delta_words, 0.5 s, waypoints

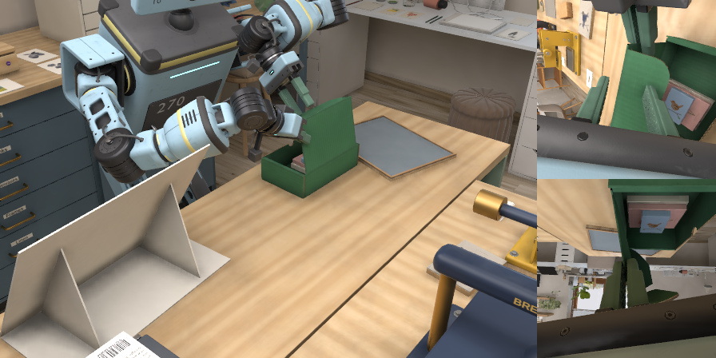R 82 655 1275, 59 61 53, -77 23 60, 5. L 81 597 1327, 53 68 -50, -49 73 48, 42. Base. Camera 808, 0 52 86, 100 0 0

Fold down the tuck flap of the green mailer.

R down 1 tipaway 0 close 3 L right 8 down 10 near 6 tipaway 9 tipleft 9 open 1
